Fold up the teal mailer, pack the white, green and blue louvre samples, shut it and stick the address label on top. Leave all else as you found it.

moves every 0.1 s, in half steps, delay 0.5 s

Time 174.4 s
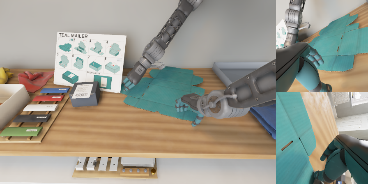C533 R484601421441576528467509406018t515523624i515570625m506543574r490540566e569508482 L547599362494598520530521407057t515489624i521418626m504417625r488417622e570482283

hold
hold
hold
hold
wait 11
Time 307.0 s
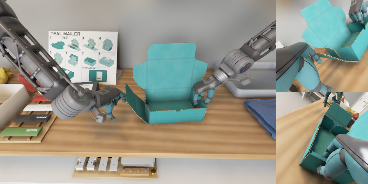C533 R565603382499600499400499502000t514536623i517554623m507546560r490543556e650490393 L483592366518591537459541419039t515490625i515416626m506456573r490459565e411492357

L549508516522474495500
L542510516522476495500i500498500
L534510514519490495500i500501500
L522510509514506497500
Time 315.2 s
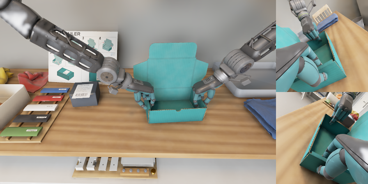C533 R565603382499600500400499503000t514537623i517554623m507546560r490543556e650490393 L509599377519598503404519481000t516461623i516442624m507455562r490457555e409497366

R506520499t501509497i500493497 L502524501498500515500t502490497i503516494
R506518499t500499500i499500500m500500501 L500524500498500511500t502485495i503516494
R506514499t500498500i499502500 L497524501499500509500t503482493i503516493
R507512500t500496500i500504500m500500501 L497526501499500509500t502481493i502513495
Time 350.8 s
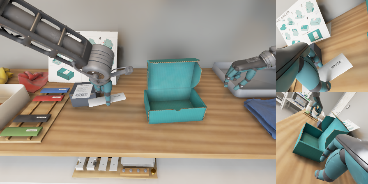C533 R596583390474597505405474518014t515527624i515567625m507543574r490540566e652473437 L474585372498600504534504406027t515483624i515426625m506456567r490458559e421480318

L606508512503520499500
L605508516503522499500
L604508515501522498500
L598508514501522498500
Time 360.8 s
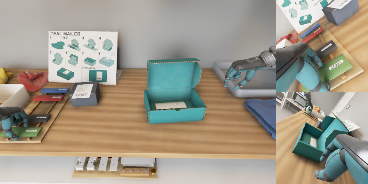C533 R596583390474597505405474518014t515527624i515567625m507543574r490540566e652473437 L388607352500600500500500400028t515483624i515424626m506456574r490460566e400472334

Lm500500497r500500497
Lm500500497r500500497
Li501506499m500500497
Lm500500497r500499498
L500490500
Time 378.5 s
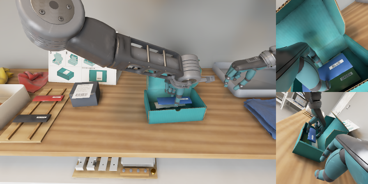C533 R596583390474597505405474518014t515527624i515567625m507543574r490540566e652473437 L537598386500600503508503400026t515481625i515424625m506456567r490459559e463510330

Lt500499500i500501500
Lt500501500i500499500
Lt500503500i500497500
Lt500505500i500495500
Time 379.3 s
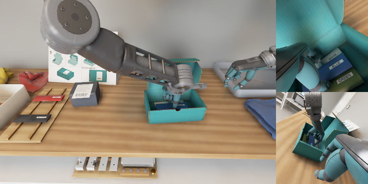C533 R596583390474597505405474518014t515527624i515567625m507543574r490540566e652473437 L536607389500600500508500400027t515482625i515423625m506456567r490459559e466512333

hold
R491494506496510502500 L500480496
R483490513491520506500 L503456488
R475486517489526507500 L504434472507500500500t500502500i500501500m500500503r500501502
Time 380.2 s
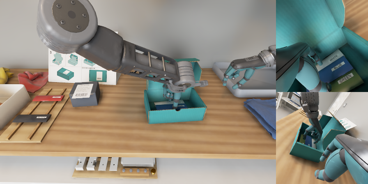C533 R594581391472596503408472527014t515526624i515567625m507543574r490540566e652473437 L537601387500600500508500400034t515486625i515418625m506456567r490459559e463509329

R468482520488532509500 L403472475503514499500t500499500i500502500
R468482520488534509500t500501500i500499500 L396476485503514499500t500495500i500505500m500500498r500500499
R470482521486534508500 L394478488504512500500t500496500i500504500m500500501r500500501
R469480523486532510500 L395480491506512499500t500496500i500504500m500500501
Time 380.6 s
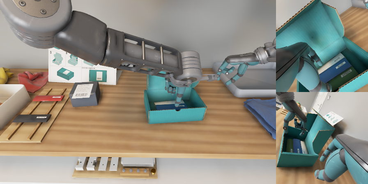C533 R587578396466594501419470550014t515526624i515567625m507543574r490540566e652473437 L535587375500600508502508400034t515487625i515419625m506456574r490460565e452502321

R469480523486532510500 L402478503505510496500t500496500i500504500
R469482523488532509500 L416474518504510490500t500498500i500502500
R469482523488532509500 L449470548502506478500t500495499i500505499m500500497r500500497
R470482521488532509500 L481472576501504468500t500499500i500501500m499500500r500500499
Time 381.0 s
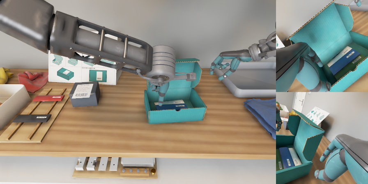C533 R581574400460592501435471571013t515527624i515567625m507543574r490540566e652474435 L514581369501599511491511401026t515482624i515425625m506456573r490460565e429492321

R476484520489528507500 L505472590501502465500t500496500i500503500m500500499
R481486516491520506500 L516474592499500464500m500500502r500500502
R488492509495512504500 L518476589499500464500m500500501r500500501e484514533
L517478583499500467500t500496499i500504499m500500498r500499498
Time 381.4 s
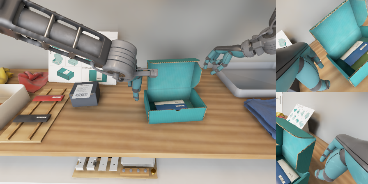C533 R574569405454589502456476586013t515527624i515567626m507543574r490540566e652474434 L495576371508599513484514402020t515478624i515429625m506457574r490460566e411481327

L513482567500500474500t500499500i500501500m500499500r499500500
L512486550500500481500t500496499i500504499m500500498r500500498
L506492528500500488500t499500500i500499500m500500502r500500501
Lt500496499i500503499m500500499r500500499
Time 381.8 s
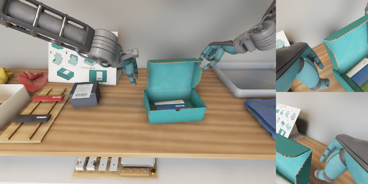C533 R569566409450586503473481594013t515527624i515567626m507543574r490540566e651475432 L498570390533594513487517402015t516474624i515432625m506457574r490460566e406481333

Lt500501501i500498501m500500502r500500501
Lt500497500i500503500m500500499r500500499
R497500501 L503502499m500500497r500500497
R483500497 L516502501t499502500i499500500m500500501r500500501
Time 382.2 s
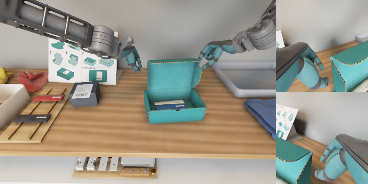C533 R569566409450586504474481595013t515527624i515567626m507543574r490540566e651475432 L501566403548587512490519402011t516471624i516435624m506457572r490460565e405484337

R468500494 L532500501i499498501
R462500493502500501500 L539500501502500501500t500504501m500500502
R462500493504500500500 L539500498504500500500m500499501
R468502487506500501500 L536502492506500501500
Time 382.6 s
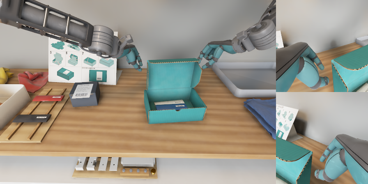C533 R569566409450586504474481595013t515527624i515567626m507543574r490540566e651475432 L501566403549586512490519402008t515469624i516436625m506457572r490460564e405484337

R473506479509500501500 L529506483509500501500t501500500
R487512468516500501500 L520512472516500501500
R498518458522500502500t502500500 L510518461522500502500
R502522454527500502500 L504522455525500501500t502500500
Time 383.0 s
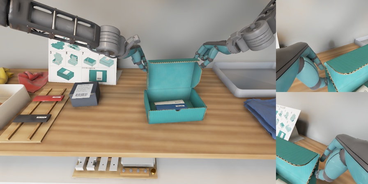C533 R562566408450586505474479594013t514527624i515567626m507543574r490540566e650479428 L508566403549586513490521403013t514473624i515433626m507457574r490460566e410489336

R503524457527500502500 L505526458527500502500
R502528459527500502500i500498500 L504528460528500504500
R504530460527500502500 L505530458529500502500t501499500
R503530457529500502500t501500500i500497499 L505530458529500502500i501503499
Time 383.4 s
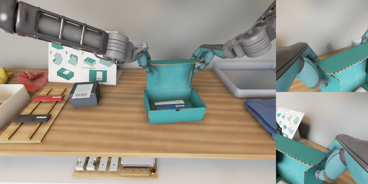C533 R558568402449585515474469591013t514527624i515567626m507543574r490540566e646485420 L512568398548585523490531405013t514473624i515433626m507456574r490460566e414491333

R502530459529500502500 L505532458529500502500
R503534462529500502500i500496499 L504534463530500505500
R503536464529500502500t501501500i500497499 L503536464530502505500i500503499
R503540469529500502500t501506499i501494499m500500499r500500499 L503540469531500503500
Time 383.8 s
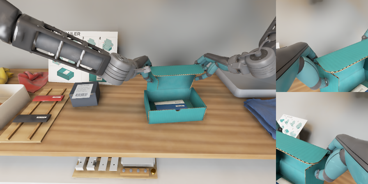C533 R559574394447579531475450583014t515527624i515568626m507543574r490540566e639492409 L513573390547579540490549414014t515473624i515432626m507456574r490460566e417494333

R502542471528500501500t501512497i502489497m500500497r500500497 L502542471529500502500i500503499
R501540475525500501500t501516496i502485496 L503538476527500502500t500497500i500502500
R502532482521500501500t501511497m500500497r500500497 L502530482520500503500t500493498i500504499m500501498r500500499
R503508499503500499500t501506499i501491498m500500497r500500497 L499508497503500502500t501492498m500500497r500500497
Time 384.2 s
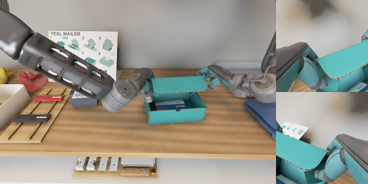C533 R560580387446569548476433570014t515526624i515567625m507543574r490540566e626501399 L514580383545569556488567427014t515473625i515433625m507456574r490460566e424501334

R503484514485500498500t501499500i501496499m500500497r500500497 L497482512486500500500t501494499i500503500m500500497
R507468523474500496500t500497501i500500501m500500497r500500497 L495466523475500499500t501497500m500500497r500500497
R505462529470500495500t500496501i500501501m500500497r500501497 L490460527469500497500m500500497r500499498
R507460535469500497500t500497501i499502501m500501498r500501499 L485460531469500497500t501497499i500503499r500499498
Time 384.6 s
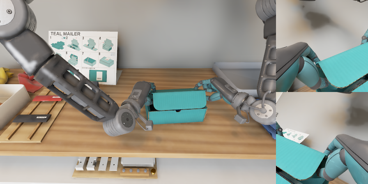C533 R560587382445557560478420556002t515535622i516562624m507543571r490540563e607508390 L514587378545558569487580441012t514473625i515434625m507456574r490460566e435508337

R509462539471500498500t500501500i499499500m500501501r500501501 L483462534469500497500
R520468536473500498500t500501500m500500503r500500502 L475468532473500498500t500499500i500502500e450462502
R532474532478500498500m500500504r500500503 L464474524479500496500m500500501r500501501
R538482526484500499500t500498500i500502500 L458482519485500498500i500499500m500500502r500501502
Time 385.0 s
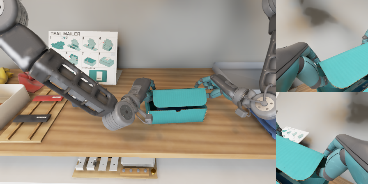C533 R561582385446567551476430567006t515532624i516563625m507543567r490541559e623502397 L513582381545567559488570430009t515469624i515435625m507456570r490459562e426502334

R538490519488500500500t500496500i500504500m499500505r500499505 L458488511489500498500t500505500i500497500m499500505r500501505
R526496511m499499504 L471494505494500499500m500501504
R513498506 Lt500504500m500500503
Rm500500501
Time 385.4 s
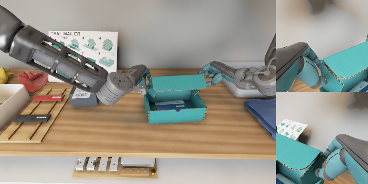C533 R565575392447577537475445580007t515531624i515562625m507544569r490541561e637493407 L508575387546576545489555417006t515468624i515437625m507456569r490459561e415493334

R500500500500500500500
L500500500499498502500t500502500i500498500
R504504498504492500500 L501490494495498508500
R511508493507482500500 L504478486490498515500t500504500i500496500
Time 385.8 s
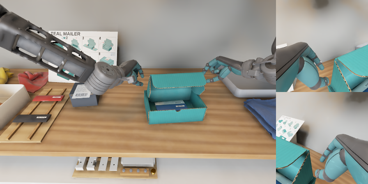C533 R570574395447579532475449583012t515528624i515566625m506543574r490540565e642490412 L502574389547578540489551414012t515472624i515434625m507457573r490460566e410489335

R517512492512472500500 L507470481486496522500t500504500i500496500
R518514490514468500500 L508466479484494525500t500504500i499496500
R518516490515466498500 L507466478484494525500t500504500i499496500
R518514490515466498500 L507466478484494525500t500504500i500496500
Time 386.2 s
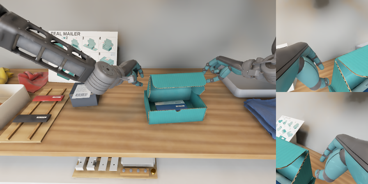C533 R570574395447578532473449582012t515528624i515566625m506543574r490540566e642490412 L502573388545580540489549414014t515474624i515432625m507456574r490460566e410488334

R519514493516466501500 L511466479485494528500t500505500i500495500
R520514491514466500500 L518466478485494528500i500497500
R517514492515466498500 L533472481484494525500t500505500i500496500
R515514491515466498500 L553480486486496522500
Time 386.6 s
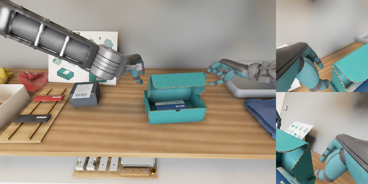C533 R574577392441576527456442568012t515528624i515566625m506543574r490540566e642491416 L503567384529590532485537408021t515478624i515428625m507456574r490460566e411482328

R516514493514466500500 L579492495492498514500
R516514493514464500500t500499500i500501500 L595504503
R513514494517464499500 L601510508499500502500e595552488
R510516495517466499500 L595510510
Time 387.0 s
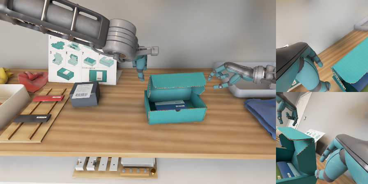C533 R577580390436574521441435549012t515528624i515566625m506543574r490540566e642491421 L506560379510597522483523404029t515483624i515423625m507456574r490460566e416481322

R494526491513472498500t500499501e486518522 L577508508
R474540493510476499500e472536523 L558508505
R459542494e467540512 L531504503
R462536497503494499500e472532499
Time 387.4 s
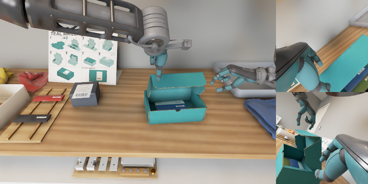C533 R580583389432572513431431524013t515527624i516567625m506543574r490540566e642492426 L524560378503598518483518403032t515486624i515421625m507456574r490460566e435490316

R477520495e485516493 L501500498
R491508499
R500500500
R500500500
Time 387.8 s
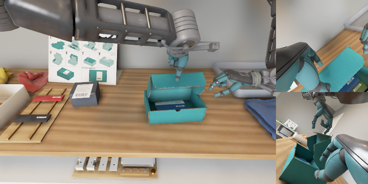C533 R576590387431572507429430507014t515526625i516567625m506543574r490540566e637498430 L537562380503598518483518403032t515486624i515421625m507456574r490460566e447495316

hold
hold
R491510499
R485520498 L500502500503500499500
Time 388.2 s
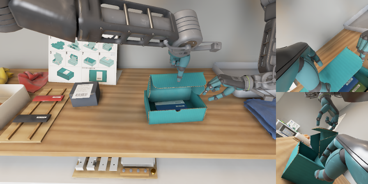C533 R573592387431572507428431506014t515526625i516567625m506543574r490540566e635500429 L537562380503598518483518403032t515486624i515421625m507456574r490460566e447495316

R487524499e475524499 L498516496510500499500
R496522500e477522502 L498532492521500497500
R503522502 L499544490529500495500
R506518499 L498548492532500494500
R502514501i500496500 L498548496526500495500t501499501
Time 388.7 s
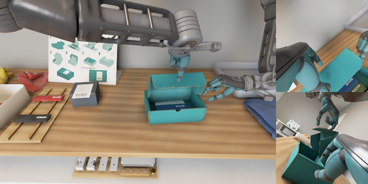C533 R572594386431572507428431506014t515526625i516567625m506543574r490540566e634502428 L537562380503598518483518403032t515486624i515421625m507456574r490460566e447495316

R498510503i500492499 L497546501515500498500
R496510502499500497500i501490499 L499542502503500499500
R495508504i501488499 L499540502497500501500
Ri502487498 L498538503494500501500
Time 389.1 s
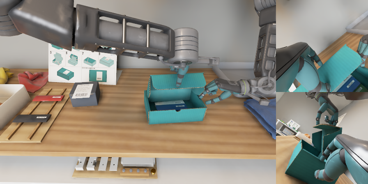C533 R572598386430572507429430506017t515526625i515572626m506543574r490540566e630505428 L537569378506594533483534407033t514486624i515421625m507456574r490460566e446500320

Ri502485498 L497540505m499500502
Ri502483497 L500538496503500499500m499500503
Ri502483497 L500536488508500498500t500498499
Ri503481496 L501530484508500498500t500497499m500499504
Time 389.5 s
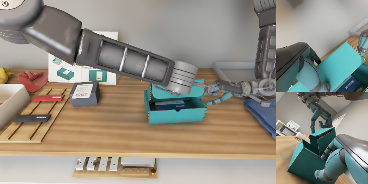C533 R572598386430571506429430506018t515526625i514575626m506543574r490540566e629505428 L537577378508591542484542411033t515486625i515421625m507457572r490460566e449503324

Ri503480496 L501528475506500499500
R498500503i503480495 L502532471494502501500t500498500i500502500m500501503
R496488502i503479495 L499532471483502504500t500495500i501509500m500502500r500500499e504502500
R505478503i503480495 L498532477472502504500i502514500m500501499r500500497
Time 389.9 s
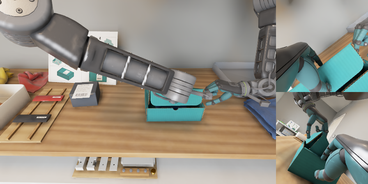C533 R572598386430571506429430507018t515526625i514574626m506543574r490540566e629505428 L537585377507590542484543411033t515487625i515421625m506457573r490460566e451506326

R521472501500500496500 L499532483465502507500m500500498
R525466501499498490500i499506502 L498532485458502507500m500500498r500500497
R527466505498498480500i498514504 L498536487455502508500m500501498r500500497
R518470509500498469500i498514504 L497538493453502508500
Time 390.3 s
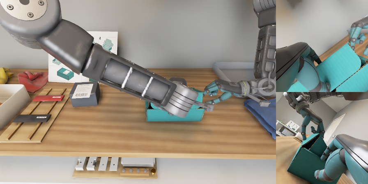C533 R571597386430571506429430507015t515526625i515568625m506543574r490540566e630504429 L537587374508589544485545412037t515484624i513411625m506454573r490460566e453506326

R506478509499496464500 L499542494450502509500i505529504m500501498r500499498
R499482506497496463500 L496544491453504508500m500501498r500499498
R497482508499496464500i500501500 L494548487457504509500m500501498
R499482506500496462500e529450511 L493548481465504507500r500499499
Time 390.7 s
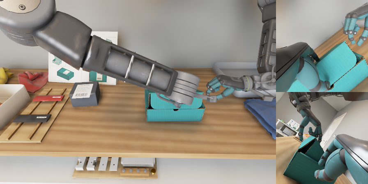C533 R574592387434575506425434506009t515526625i516556623m506543574r490540566e638497434 L538587372505596526484526405039t515481624i511399622m506454571r490460562e453502322

R499482506498494461500e526454504 L492550479471504505500
R497484505497494463500
R496484507499496464500
R498486503498496468500
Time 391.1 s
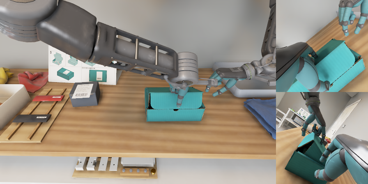C533 R576588389456590503411455505014t515526625i515566626m506543574r490540566e645486440 L538587373502600507484508402043t515481624i510390619m506455568r490459559e456500319

R499488502499496476500
R502494501500498486500
hold
hold
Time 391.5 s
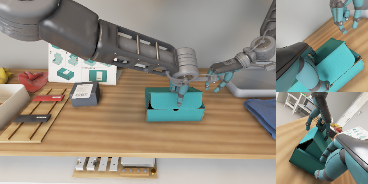C533 R576585390482598501402482502014t515526625i515567626m506543574r490540566e649478440 L539587374502600505484506401043t515480624i510389618m506456567r490458559e456500319

hold
hold
hold
R501498498
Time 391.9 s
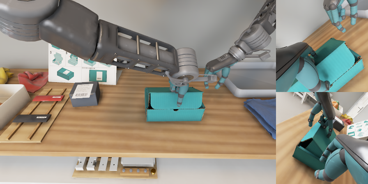C533 R576583391497600500400497500014t515526625i515567626m506543574r490540566e650476440 L539587373502600505484506401043t515480624i510389618m506456567r490458559e456500319

hold
hold
hold
hold
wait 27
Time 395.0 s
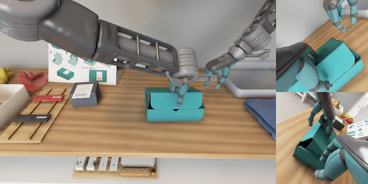C533 R577583391497600500400497500014t515526625i515567626m506543574r490540566e650476440 L539587373502600505484506401043t515480624i510389618m506456567r490458559e456500319

hold
hold
hold
hold
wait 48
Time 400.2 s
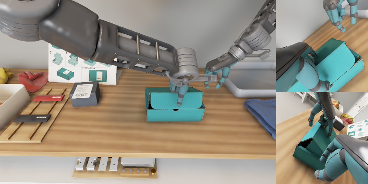C533 R577583391497600500400497500014t515526625i515567626m506543574r490540566e650476440 L539587373502600505484506401043t515480624i510389618m506456567r490458559e456500319

hold
hold
hold
hold
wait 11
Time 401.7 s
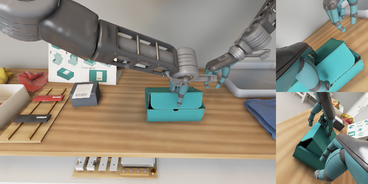C533 R577583391497600500400497500014t515526625i515567626m506543574r490540566e650476440 L539587373502600505484506401043t515480624i510389618m506456567r490458559e456500319

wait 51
R502500501 L490548478t500502500i505535507
R493502515496500500500t500498500i500503500 L488540481477506507500
R482504529493500500500t500496500i500505500 L488530485482506506500t500505500i505532507
R474506538490500501500t500495500 L487520490488508504500
R474506538489500503500i499504500 L487512490492508502500
R472506541490500501500t500496500i499504500 L488506493494506501500t500503500i504525505m500501502r500501502
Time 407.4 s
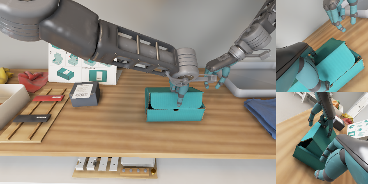C533 R577583391497600500400497500014t515526625i515567626m506543574r490540566e650476440 L539587373502600505484506401043t515481624i510389618m506456567r490458559e456500319

R472506541488500500500t500496500i499504500 L489500495497504501500t500508501i503516504m500501505r500501505
R472506541488500500500t500495500i500505500 L489492498500504500500t500511500i502507502m500500506r500501506
R473508544490500501500 L492486502504506500500t500511500i501501501m500500505r500501505
R471508543490500501500t500495500i500505500 L496482507508506498500t500508500i500498501m500500503
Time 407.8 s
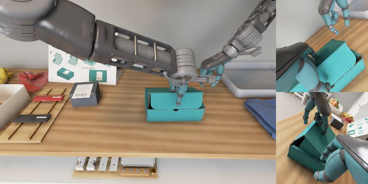C533 R572584398496600494400496500021t515521625i515572626m506543574r490540566e650476444 L538586374502600509480509402044t515485624i512397622m506456567r490458559e453500319

R469510542490500501500 L496482507508504498500i500498500
R463514541489500503500t500495500i500505500 L499488506506502499500
R455520538490500501500t500496500i500504500
R442530530493500500500t500496500i500504500
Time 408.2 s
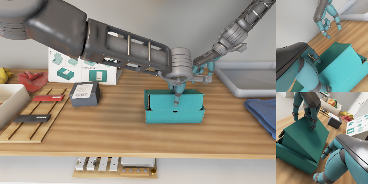C533 R567585407496599486400496501029t515517625i515577626m506543574r490540566e648476448 L536584375503599512477513404048t515495624i515408625m506456573r490459565e450499319

R426540520494498501500 L498502499
R421546505
R426546498498500499500
R440538494
